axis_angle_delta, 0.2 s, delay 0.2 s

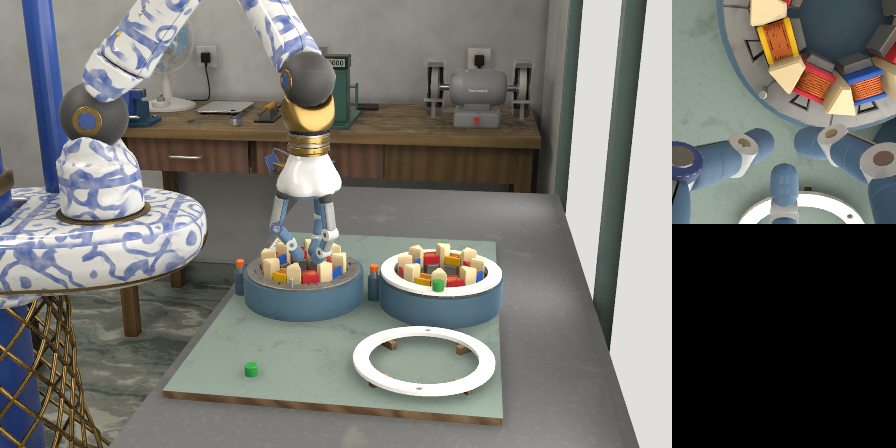R 418 -247 123, -1 1 -100, 99 13 -1, 16, tips 0 -16 146, 14 8 147, -14 8 146. Base. Camera 421 -1359 528, 3 95 -31, 100 -4 -1

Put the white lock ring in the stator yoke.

position: 8.3 -8.4 -0.7; rotation: -0.02 -0.07 1.00 14.2; gripper: 1.6; thumb: 0.0 0.1 0.0; index: 0.0 0.0 0.0; middle: 0.0 0.0 0.0
base: 0.0 0.0 0.0
